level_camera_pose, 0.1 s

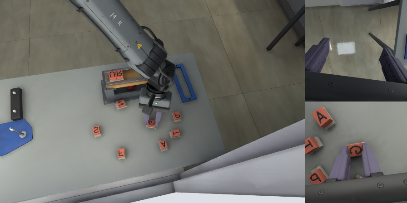R 33 689 222, -6 91 -40, -99 0 14, 25. L 508 406 323, -6 99 -16, -100 -6 4, 94. Base. Camera 1536, 5 92 39, 100 -5 0
R508672305494591460401500514025 L627601331494599484400494504094 B500500500

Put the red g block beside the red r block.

R509671306494591460401500514000
